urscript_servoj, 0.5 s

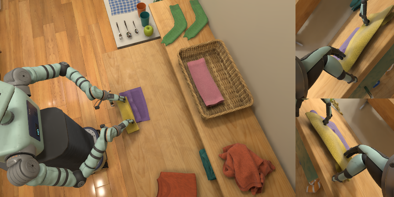R joints 30 19 -27 102 38 -78 39, 529 -79 829, 15 7 -99, 90 40 17, 70, tips 13 -2 104, 17 80 106, 3 80 105. L joints 39 35 -48 108 34 -82 78, 516 97 827, 17 -3 -98, -97 18 -17, 69, tips 13 2 104, 17 -79 105, 3 -80 105. Torso joints 249. Base. Camera 599 -461 2130, 8 37 -93, 96 -29 -4
servoj([0.5203, 0.3275, -0.4655, 1.7808, 0.6616, -1.3691, 0.6790]) # right
rq_move(33) # right
set_thumb([0.013, -0.002, 0.104]) # right
set_index([0.017, 0.080, 0.106]) # right
set_middle([0.003, 0.080, 0.105]) # right
servoj([0.6811, 0.6124, -0.8317, 1.8763, 0.5928, -1.4346, 1.3687]) # left
rq_move(38) # left
set_thumb([0.013, 0.002, 0.104]) # left
set_index([0.017, -0.079, 0.105]) # left
set_middle([0.003, -0.080, 0.105]) # left
set_torso([0.249])
set_base([0.000, 0.000, 0.0000])

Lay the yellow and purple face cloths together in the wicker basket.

servoj([0.4750, 0.3297, -0.4798, 1.8107, 0.6222, -1.3415, 0.6788]) # right
set_index([0.017, 0.081, 0.106]) # right
servoj([0.6557, 0.6107, -0.8382, 1.8918, 0.5655, -1.4337, 1.3767]) # left
rq_move(35) # left
set_thumb([0.013, 0.001, 0.104]) # left
set_index([0.018, -0.081, 0.105]) # left
